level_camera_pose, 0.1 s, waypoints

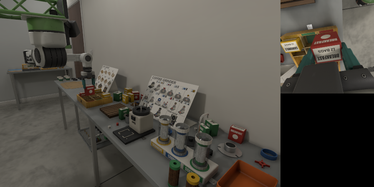R -410 307 1162, 0 100 0, -77 0 -64, 65. Base. Camera 483, 0 30 95, 100 -1 0
R398577541500600500423500436065 B500500500

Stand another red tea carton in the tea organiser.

R395579545500600500421500439063 B500501500
